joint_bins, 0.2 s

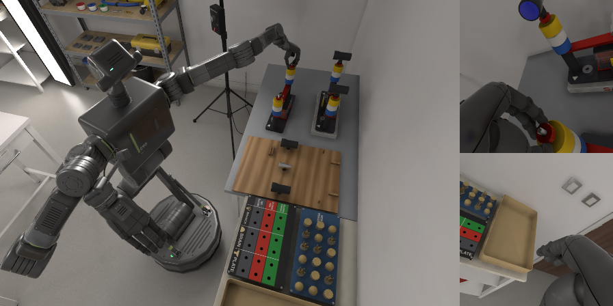R joints 98 64 -48 115 -95 109 -134, 380 -306 450, 0 0 -100, 100 0 0, 96, tips 15 -12 123, 21 106 124, 4 106 125, -13 107 122, -28 104 102. L joints 111 47 102 49 -86 -55 -55, 302 845 233, 4 -1 -100, -65 -76 -2, 15, tips 16 -27 125, 25 -61 127, 6 -51 124, -10 -43 56, -22 -42 51. Torso joints 380. Base. Camera 743 -406 1126, -36 50 -79, 84 53 -5

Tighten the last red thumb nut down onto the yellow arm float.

128 128 128 128 128 128 128 255 128 128 128 128 128 128 128 128 128 128 128 128 128 128 128 106 106 114 143 116 143 208 44 128 130 128 128 126 128 128 126 128 128 128 128 128 128 128 128 128 128 128
